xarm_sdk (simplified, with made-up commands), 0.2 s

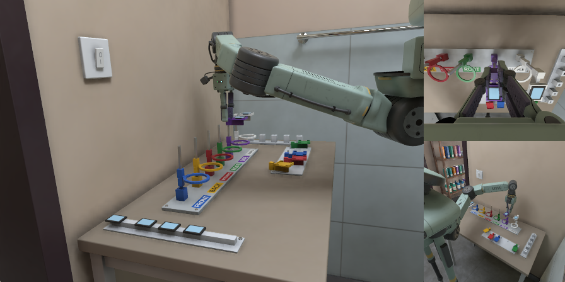R 735 -161 161, 0 0 -100, 6 -100 0, 13. Base. Camera 313 834 324, 42 -88 -22, -90 -42 -5
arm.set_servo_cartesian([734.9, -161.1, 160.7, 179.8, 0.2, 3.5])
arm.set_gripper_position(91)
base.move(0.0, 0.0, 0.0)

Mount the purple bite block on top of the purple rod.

arm.set_servo_cartesian([735.5, -161.3, 159.7, 180.2, 0.1, 3.5])
arm.set_gripper_position(199)
base.move(0.0, -0.2, 0.0)
